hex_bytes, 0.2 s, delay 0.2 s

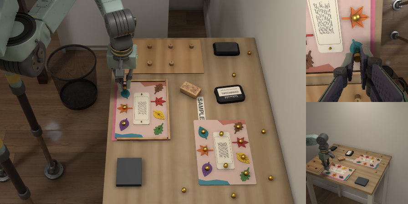R -87 964 825, 0 100 0, -100 0 5, 10. Base. Camera 1016, 0 79 61, 100 0 0

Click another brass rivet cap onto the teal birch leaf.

80080087D800800800FFF800800800
